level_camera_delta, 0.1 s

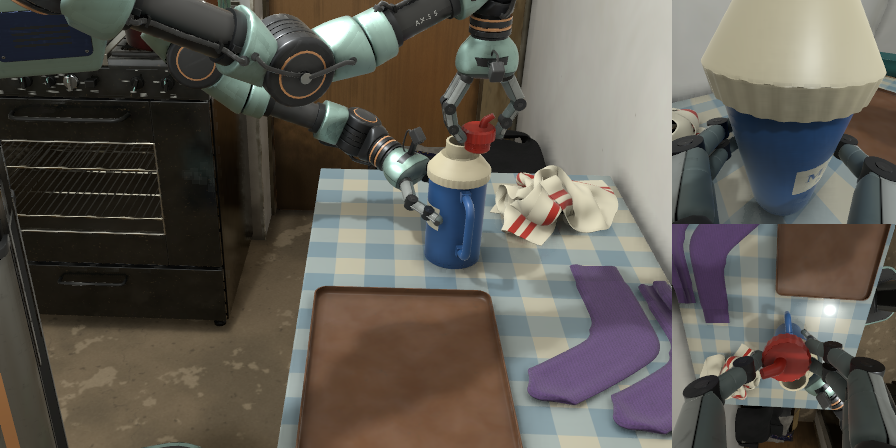R 221 478 1118, 0 100 0, -100 0 -7, 42, tips 0 -29 145, 12 30 146, -12 31 146. L 203 646 1185, 69 30 -66, -69 0 -72, 88, tips 0 55 145, 12 -50 147, -12 -51 147. Base. Camera 741, 0 50 87, 100 0 0

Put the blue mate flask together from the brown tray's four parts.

R492498542500486500485t500532487i500474492m500473491 L500500500500500500485t500468498i500527497m500527498 B500500500
